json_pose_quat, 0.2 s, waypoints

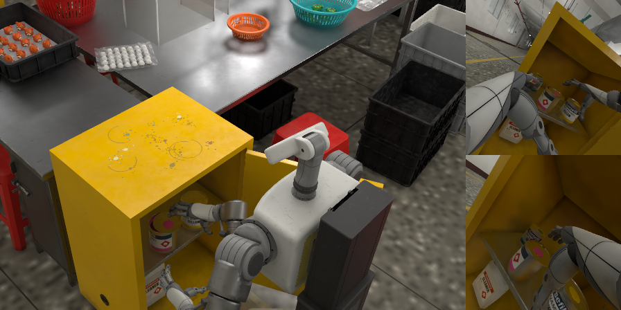R 530 -17 160, 40 10 -91, 80 44 40, 104, tips 6 -33 119, 25 136 118, 7 137 118, -11 136 115. L 358 152 164, 40 -86 -31, -91 -37 -17, 104, tips 7 25 126, 24 -127 125, 6 -127 126, -11 -127 122. Camera -510 966 1797, 49 -57 -66, -73 -68 5
{"right": {"position": [0.530, -0.017, 0.160], "rotation": [0.148, 0.507, 0.836, 0.148], "gripper": 0.104, "thumb": [0.006, -0.033, 0.119], "index": [0.025, 0.136, 0.118], "middle": [0.007, 0.137, 0.118], "ring": [-0.011, 0.136, 0.115]}, "left": {"position": [0.358, 0.152, 0.164], "rotation": [0.271, 0.640, -0.493, 0.523], "gripper": 0.104, "thumb": [0.007, 0.025, 0.126], "index": [0.024, -0.127, 0.125], "middle": [0.006, -0.127, 0.126], "ring": [-0.011, -0.127, 0.122]}}

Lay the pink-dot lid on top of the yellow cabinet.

{"right": {"position": [0.605, 0.019, 0.150], "rotation": [0.007, 0.468, 0.882, 0.051], "thumb": [0.006, -0.034, 0.119], "index": [0.025, 0.135, 0.119], "middle": [0.007, 0.135, 0.120], "ring": [-0.011, 0.136, 0.116]}, "left": {"position": [0.358, 0.152, 0.165], "rotation": [0.272, 0.642, -0.487, 0.526], "middle": [0.007, -0.128, 0.125], "ring": [-0.012, -0.127, 0.123]}}
